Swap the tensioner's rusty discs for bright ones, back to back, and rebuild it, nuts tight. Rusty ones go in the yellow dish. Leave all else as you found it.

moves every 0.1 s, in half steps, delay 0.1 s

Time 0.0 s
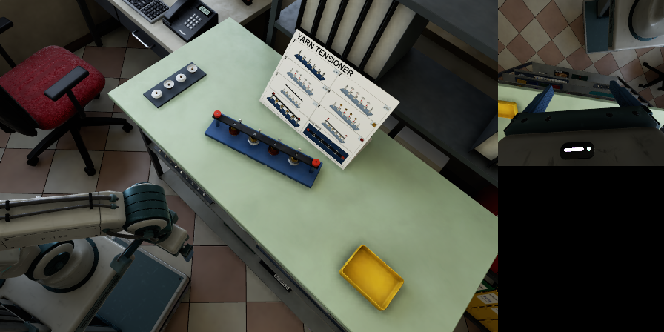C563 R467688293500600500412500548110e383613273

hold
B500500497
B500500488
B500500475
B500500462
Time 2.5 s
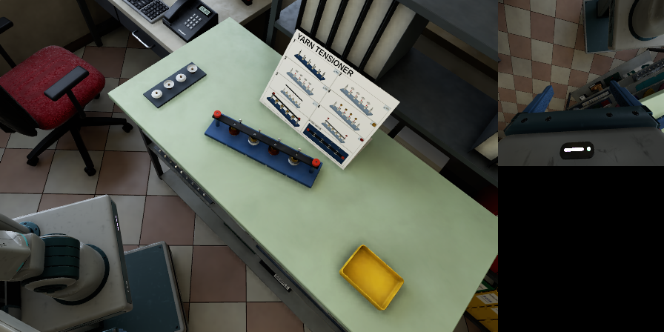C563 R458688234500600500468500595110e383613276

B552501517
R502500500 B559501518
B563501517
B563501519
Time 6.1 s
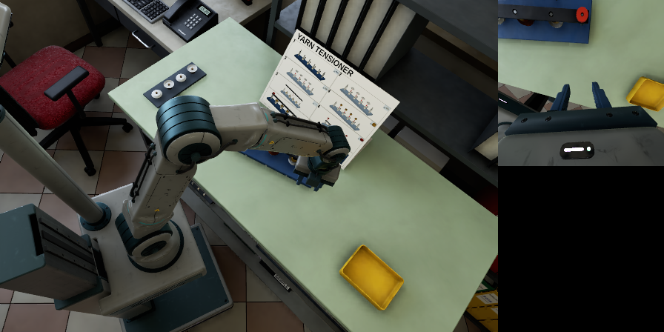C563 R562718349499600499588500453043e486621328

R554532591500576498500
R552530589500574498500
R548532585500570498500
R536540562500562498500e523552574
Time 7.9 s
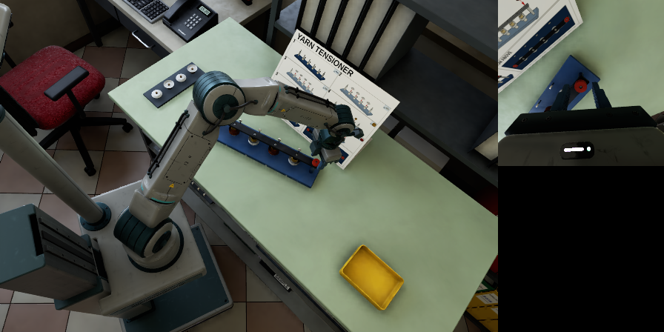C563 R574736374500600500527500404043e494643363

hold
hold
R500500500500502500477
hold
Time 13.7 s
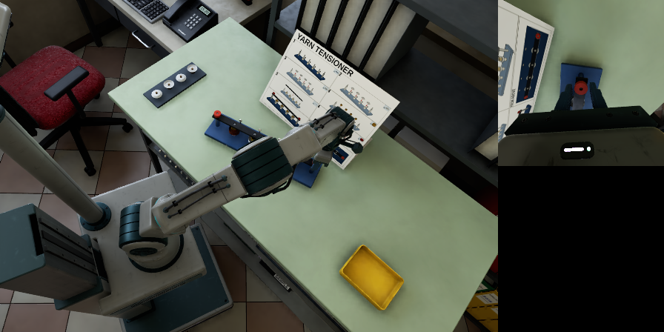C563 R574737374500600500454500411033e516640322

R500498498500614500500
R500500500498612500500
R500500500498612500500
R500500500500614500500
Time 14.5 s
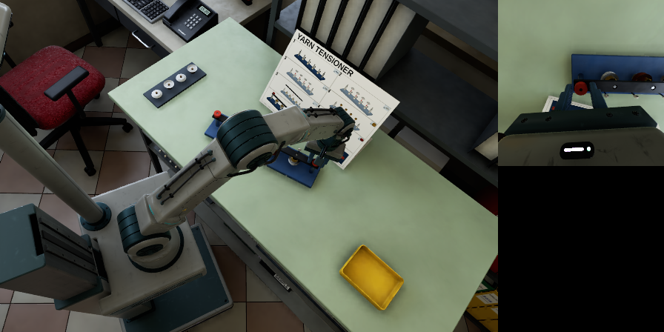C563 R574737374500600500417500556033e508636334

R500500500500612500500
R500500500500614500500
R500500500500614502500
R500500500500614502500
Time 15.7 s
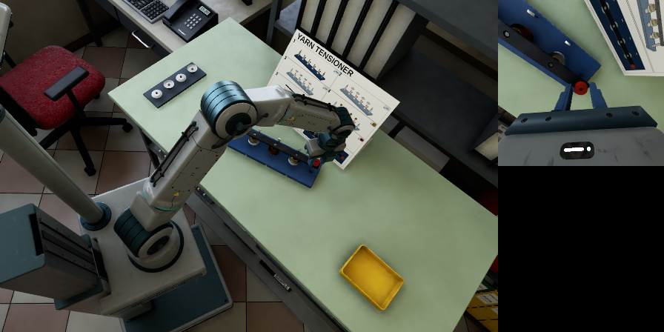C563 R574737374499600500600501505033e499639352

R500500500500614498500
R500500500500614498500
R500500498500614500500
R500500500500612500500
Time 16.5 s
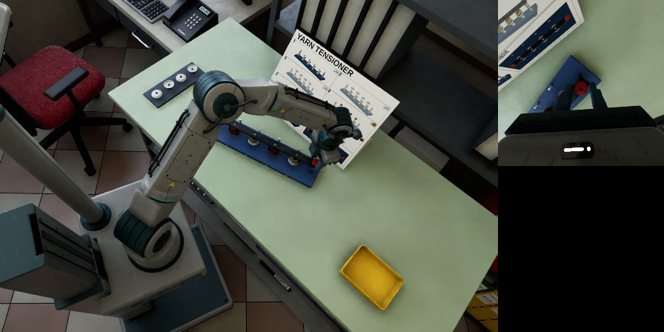C563 R574737374500600500526500403033e494643363

R500500500500500500486
R500500500
hold
hold
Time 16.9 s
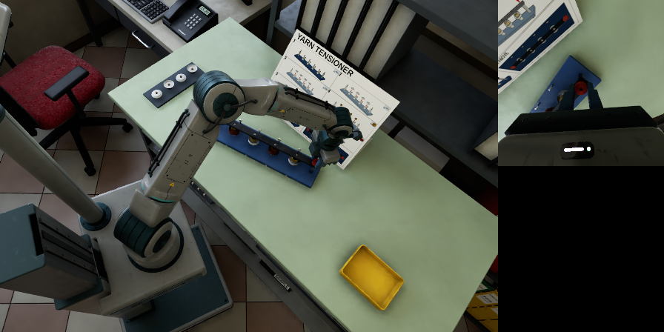C563 R574737374500600500526500403023e494643363

R500500500500498500495
hold
hold
R500500500500454500500
R500500500500408500500
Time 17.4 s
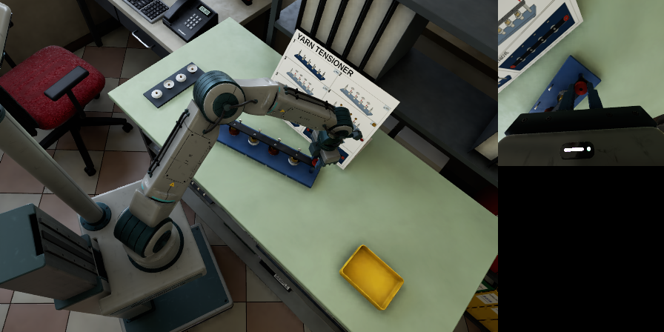C563 R574737374500600500538500408023e495643362

R500500500500388500500
R500500500500388500500
R500500500500386500500
R500500500500386500500
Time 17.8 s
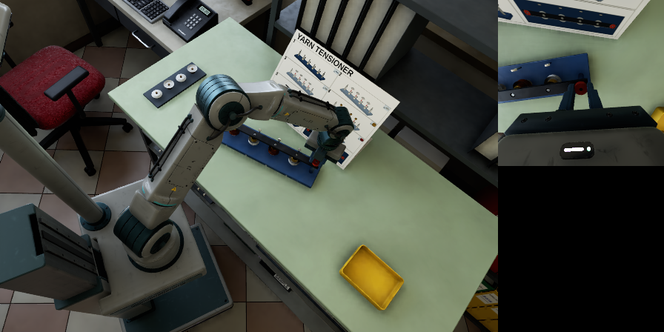C563 R574737374500600500594500466023e497640355

R500500500500386500500
R500500500500386502500
R500500500500386502500
R500500500500388502500
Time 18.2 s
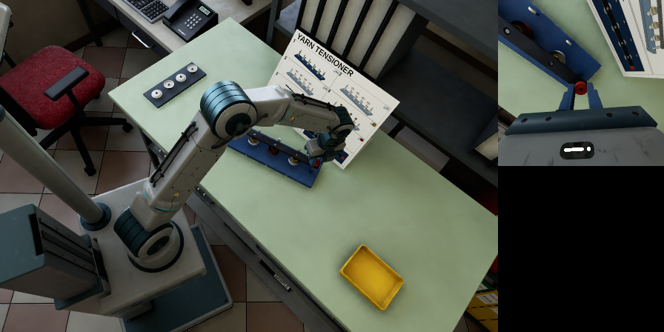C563 R574737374500600500588500548023e500638349

R500500500502388502500
R500500500502386502500
R500500500500386500500
R500500500500386500500
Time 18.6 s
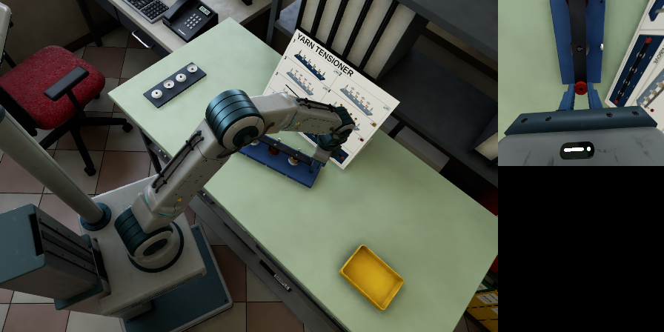C563 R574737374500600500524500597023e504636342

R500500500500386500500
R500500500500386500500
R500500500500388500500
R500500500500388502500
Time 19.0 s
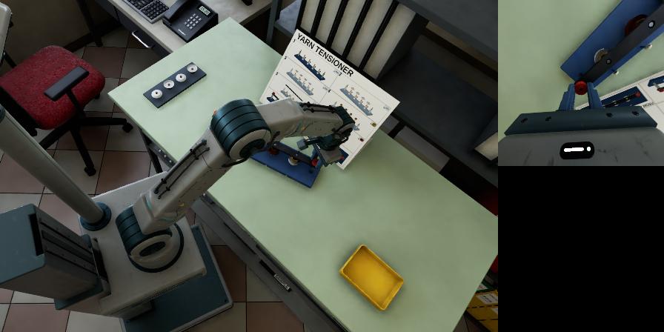C563 R574737374500600500444500583023e507636336

R500500500500386502500
R500500500502386500500
R500500500502386500500
R500500500502386500500
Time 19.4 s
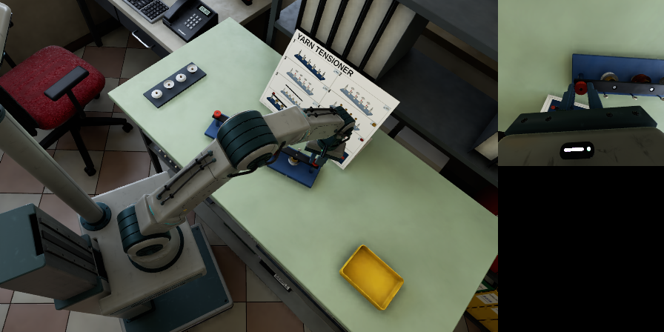C563 R574737374500600500401500513023e510637330

R498500500500386500500
R498500502500388500500
R498500502500388500500
R498500502502386500500
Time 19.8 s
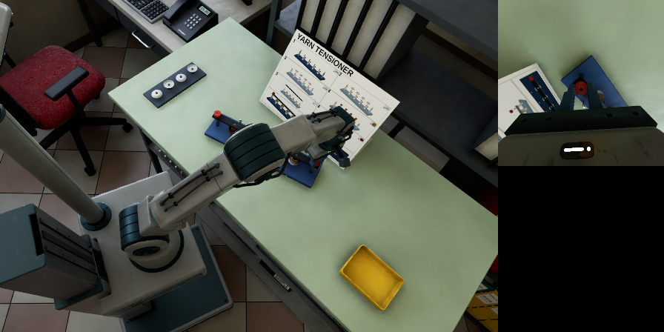C563 R574737374501600500423500436023e514638324

R498500500502386502500
R498500500500386502500
R498500500500386500500
R498500500502386500500
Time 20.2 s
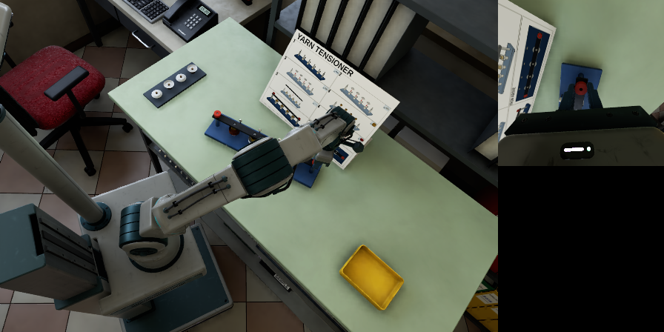C563 R574737374500600500497500400023e518641318

R498500502502386500500
R498500502500394500500
R498500502500434502500
R498500500500476502510
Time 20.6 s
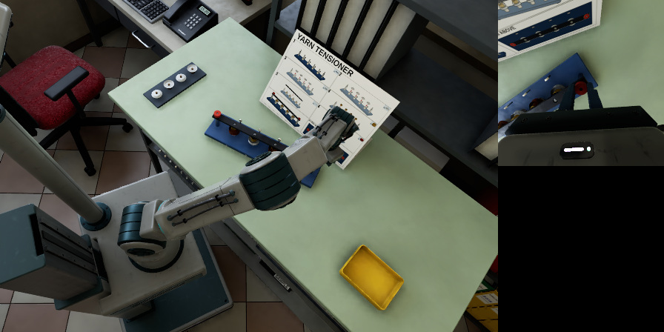C563 R574737374500600500562499422023e521644313

hold
R498500500502500500500
hold
R500500500500508500500
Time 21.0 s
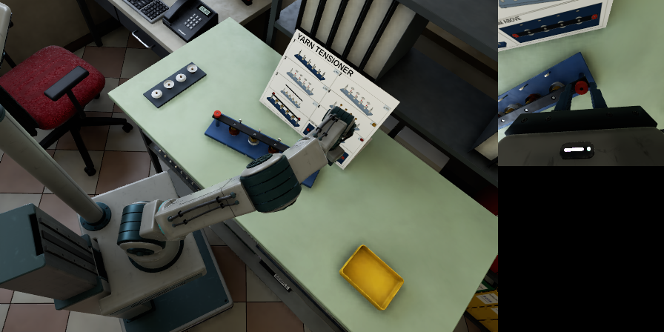C563 R574737374500600500564500423033e521644313

R500500502500546500500
R500500500500588500500
R500500498498610500500
R500500500498614500500
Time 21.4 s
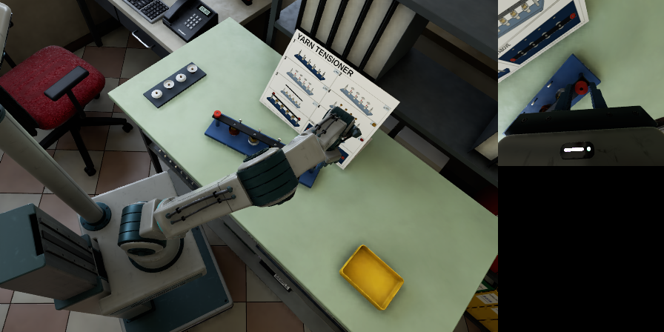C563 R574737374500600500515500401033e518642317

R500498500500614500500
R500500500500614500500
R500500500500614500500
R500500500500614500500
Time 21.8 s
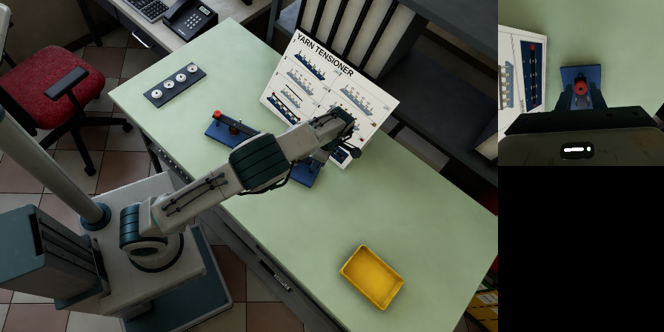C563 R574737374500600500436500423033e514639323

R500498498498612500500
R500498498498612500500
R500500500500614500500
R500500500500614500500
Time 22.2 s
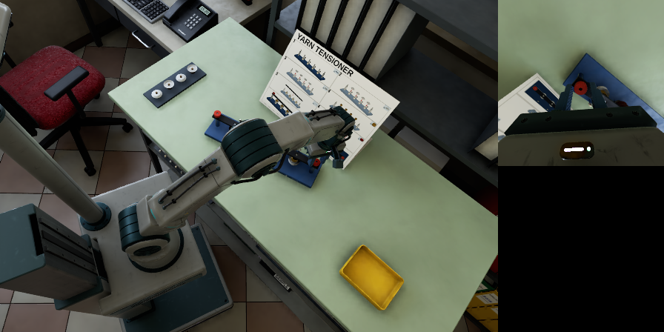C563 R574737374500600500400500496033e511637329

R500500500500614500500
R500500500500612500500
R500500500500612500500
R500500500500614500500
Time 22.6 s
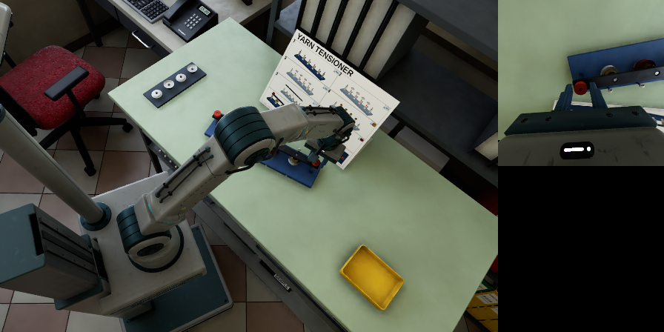C563 R574737374500600500430500571033e507636335

R500500500500614500500
R500500500500614500500
R500500500500614500500
R500500500500612500500
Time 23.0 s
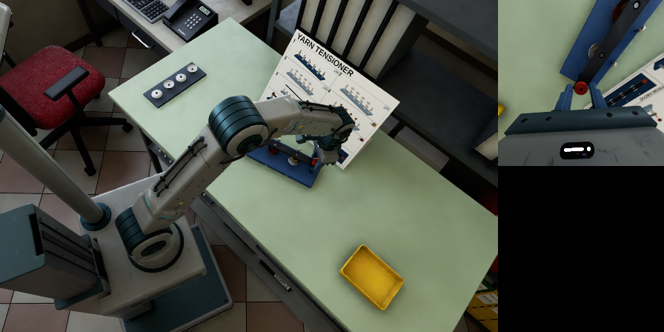C563 R574737374500600500507500600033e504636341

R500500500500612500500
R500500500500614500500
R500500500500614500500
R500500500500614500500
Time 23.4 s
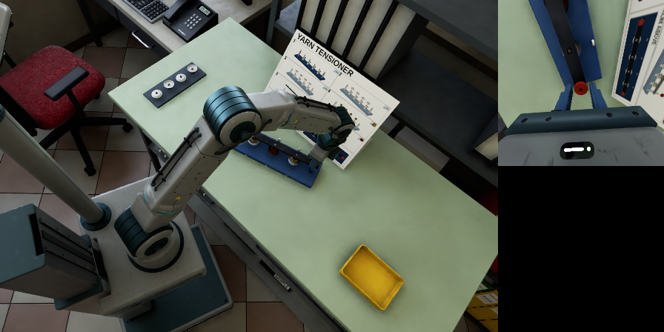C563 R574737374500600500578500562033e501637348

R500500498500612500500
R500500498500612500500
R500500500500614500500
R500498500500614500500
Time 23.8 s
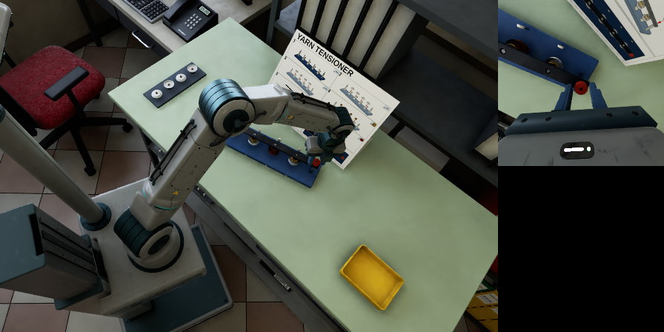C563 R574737374500600500599500483033e498639354

R500500500500614500500
R500500500500612500500
R500500500500612500500
R500500500498606500500
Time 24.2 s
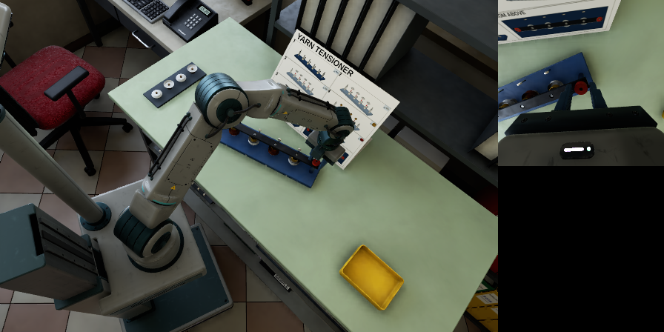C563 R574737374500600500554501416033e495642360

R500500500498568500500
hold
hold
R502500498500500500486
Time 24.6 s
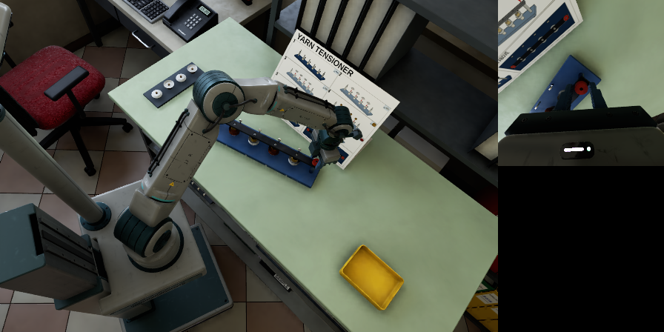C563 R574737374500600500526500404033e494643363

hold
hold
hold
hold
R500500500500500500493
R500500500500500500504
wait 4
R500500500500452500500
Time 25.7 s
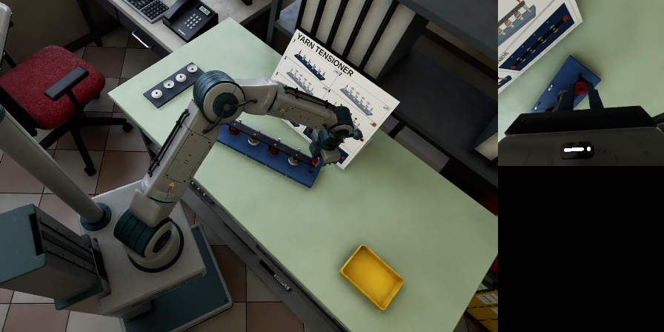C563 R574737374500600500526500403024e494643363

R500500500500406500500
R500500500500388500500
R500500500500388500500
R500500500502386500500
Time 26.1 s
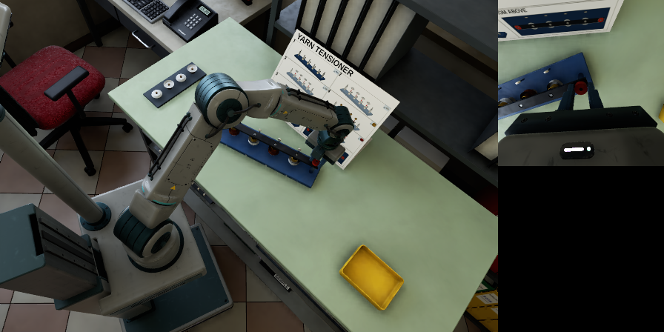C563 R574737374500600500585500447024e497640357

R500500500502386500500
R500500500500386500500
R500500500500386502500
R500500500500388502500
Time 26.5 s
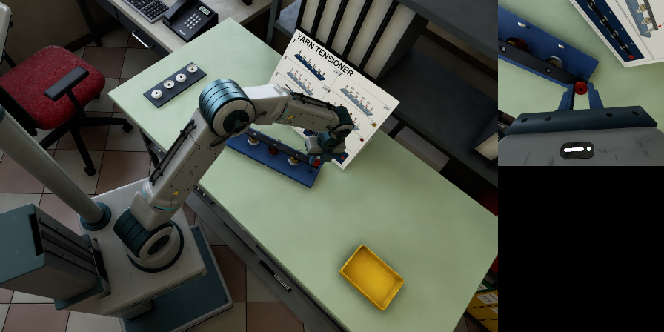C563 R574737374500600500596500528024e500638350

R500500500500388500500
R500500500500386500500
R500500500500386502500
R500500500500386502500
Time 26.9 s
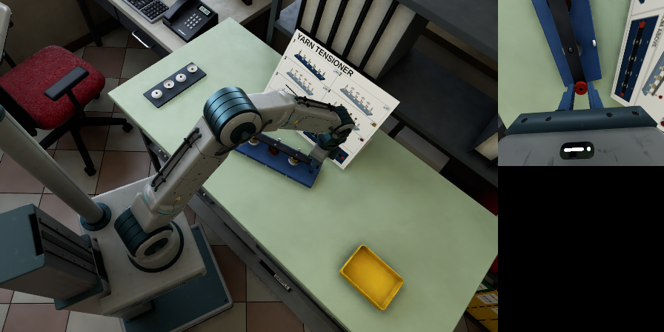C563 R574737374500600500544500590024e503636344

R500500500500386500500
R500500500500386500500
R500500500500388500500
R500500500500388500500
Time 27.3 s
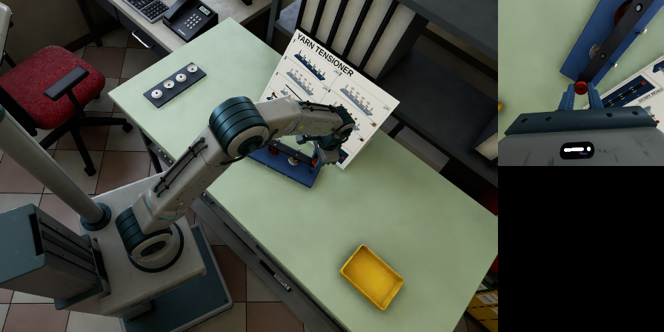C563 R574737374500600500462500593024e506636338

R500500500500386500500
R500500500500386500500
R500500500500386500500
R500500500500386500500
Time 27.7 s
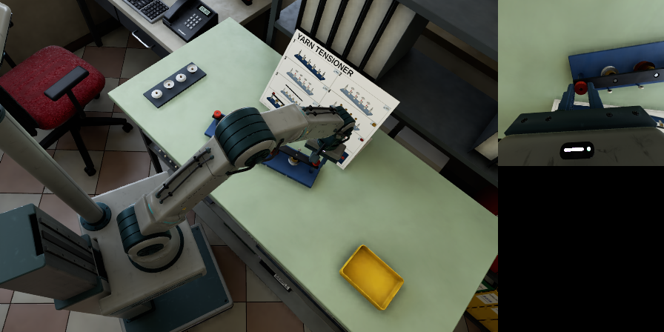C563 R574737374500600500406500534024e509636332

R500500500500386500500
R498500502500386500500
R498500502500388500500
R498500502502388502500
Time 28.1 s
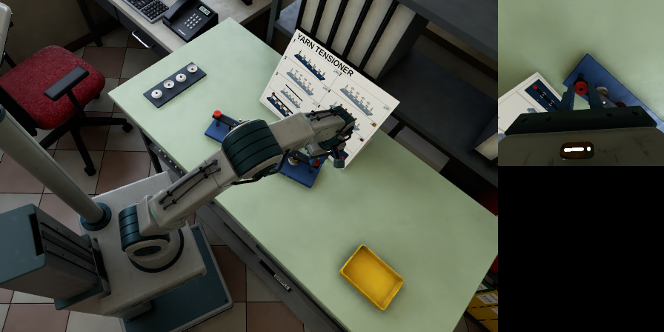C563 R574737374500600500412500453024e513638326

R498500502502386502500
R498500500502386500500
R498500500500386500500
R498500500500386500500
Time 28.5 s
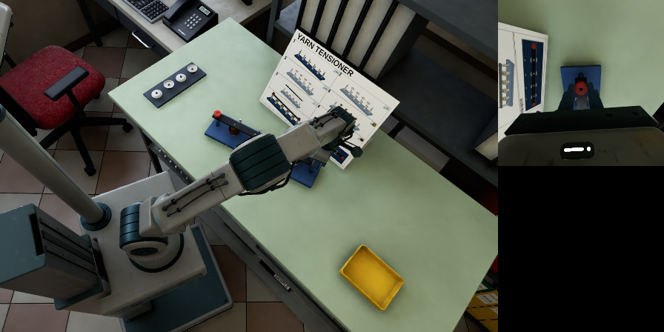C563 R574736374500600500476500403024e516640320

R498500502502386500500
R498500502502386502500
R498500502502394502500
R498500500502434500500
